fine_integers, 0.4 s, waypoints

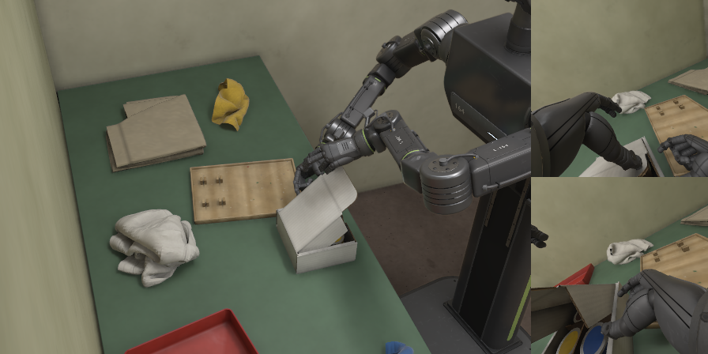R 432 -222 89, 39 86 -33, 90 -43 -9, 32, tips 13 8 105, 13 69 106, 5 37 62, -8 34 55, -18 33 49. L 437 -171 221, 24 -39 -89, -95 9 -29, 72, tips 13 4 104, 20 -81 106, 5 -81 105, -8 -34 55, -18 -33 50. Base. Camera 1160 945 1371, -34 -66 -67, -89 46 0
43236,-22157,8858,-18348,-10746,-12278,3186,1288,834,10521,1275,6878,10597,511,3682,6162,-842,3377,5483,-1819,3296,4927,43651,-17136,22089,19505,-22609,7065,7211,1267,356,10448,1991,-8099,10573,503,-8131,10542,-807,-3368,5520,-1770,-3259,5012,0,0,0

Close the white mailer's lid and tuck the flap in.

43635,-20109,8203,-18355,-10736,-12284,3766,1292,455,10404,1287,7356,10520,511,3661,6260,-842,3374,5563,-1723,3314,5022,43649,-17125,22076,19504,-22610,7065,7239,1168,361,10448,1988,-8115,10570,499,-8147,10542,-808,-3358,5500,-1797,-3307,4958,1,2,0
